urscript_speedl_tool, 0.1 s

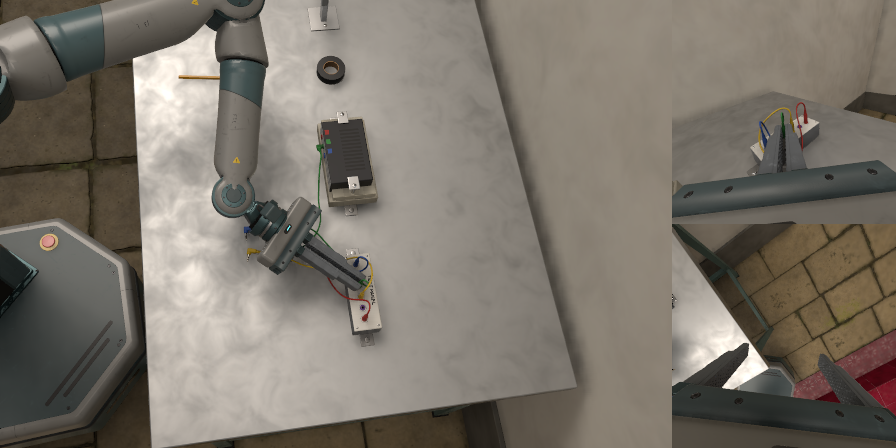R -102 967 -62, 0 100 0, -53 0 -85, 128. L 129 1125 327, 84 27 -47, -49 0 -87, 6. Camera 1179, 8 93 36, 100 -8 0

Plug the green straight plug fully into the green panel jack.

speedl(in_tool([-0.005, 0.000, -0.003, 0.00, 0.00, 0.00]), a=5) # right
rq_move(0) # right
speedl(in_tool([0.000, 0.001, 0.000, 0.00, 0.00, 0.00]), a=5) # left
rq_move(210) # left
